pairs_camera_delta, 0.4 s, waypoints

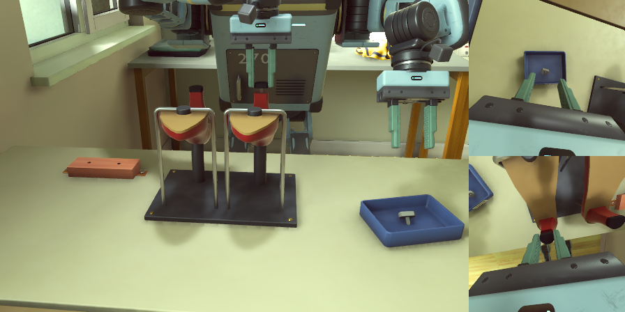R 52 -147 846, 3 91 40, -99 -2 11, 26. L 311 -25 759, -3 100 -9, -100 -2 8, 46. Base. Camera 436, -1 -91 -41

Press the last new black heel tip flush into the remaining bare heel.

R: position x=+0 y=+11 z=+4 rotation rx=-0.1 ry=+0.0 rz=+0.0 grip=-10 | L: position x=+0 y=+0 z=+0 rotation rx=+0.1 ry=+0.0 rz=+0.0 | base forward=+0 left=+0 turn_left=+0.0
